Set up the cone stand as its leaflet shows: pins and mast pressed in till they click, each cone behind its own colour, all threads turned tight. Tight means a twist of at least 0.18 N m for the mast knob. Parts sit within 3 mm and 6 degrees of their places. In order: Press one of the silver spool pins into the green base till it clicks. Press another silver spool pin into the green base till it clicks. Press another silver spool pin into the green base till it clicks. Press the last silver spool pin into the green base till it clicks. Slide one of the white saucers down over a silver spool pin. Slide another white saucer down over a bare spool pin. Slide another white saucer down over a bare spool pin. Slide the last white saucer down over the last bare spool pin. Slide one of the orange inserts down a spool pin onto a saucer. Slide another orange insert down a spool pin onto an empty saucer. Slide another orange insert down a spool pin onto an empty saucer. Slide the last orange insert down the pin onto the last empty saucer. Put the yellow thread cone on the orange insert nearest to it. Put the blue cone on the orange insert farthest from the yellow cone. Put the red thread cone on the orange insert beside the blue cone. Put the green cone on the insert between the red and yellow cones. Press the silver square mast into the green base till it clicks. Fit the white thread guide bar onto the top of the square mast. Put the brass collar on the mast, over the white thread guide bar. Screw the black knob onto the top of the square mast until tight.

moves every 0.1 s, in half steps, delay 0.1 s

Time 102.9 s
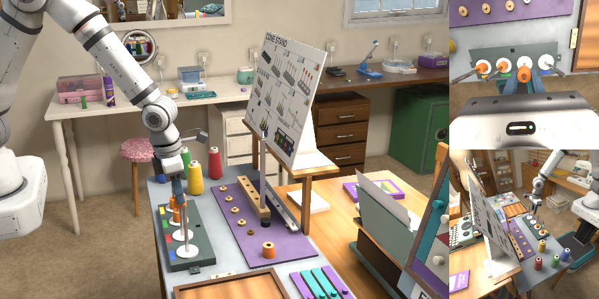C523 R470636487510599503524500403028e404508494

R500524500491500535500
R500524498491500535500
R498524498490500537500
R500526500492500537500
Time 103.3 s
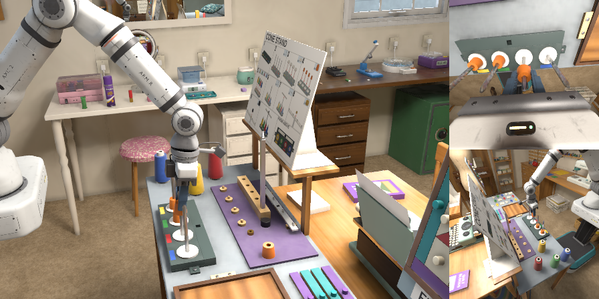C523 R470641487483598496523500403028e415518496

R500528502493500532500
R500532500494500520507
R498538500
R498542500
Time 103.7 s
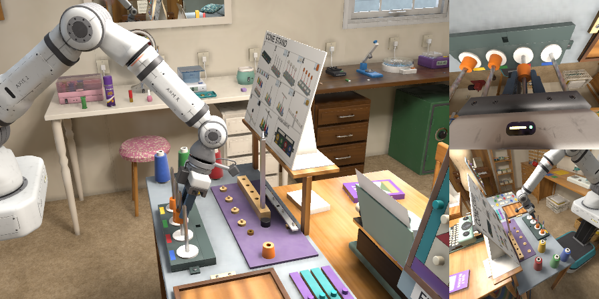C523 R470647487461592491523500403027e426530497

R500542500
R500534500500500500500
R500522500
R500510500
